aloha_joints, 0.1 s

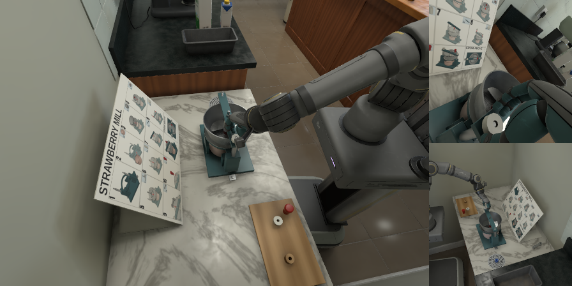R joints -56 29 -38 102 -24 53 99, 492 80 195, 0 0 -100, 46 -89 0, 35, tips 12 15 104, 21 62 105, 5 64 105. Torso joints 576. Base. Camera 566 455 666, -2 -60 -80, -100 0 3
[-0.970, 0.515, -0.667, 1.782, -0.420, 0.918, 1.727, 0.43, 0.012, 0.015, 0.104, 0.021, 0.062, 0.105, 0.005, 0.064, 0.105, 0.576, 0.000, 0.000, 0.000]

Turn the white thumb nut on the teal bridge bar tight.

[-0.942, 0.315, -0.648, 2.028, -0.631, 0.514, 1.382, 0.42, 0.013, 0.016, 0.104, 0.020, 0.062, 0.105, 0.005, 0.064, 0.105, 0.576, 0.000, 0.000, 0.000]
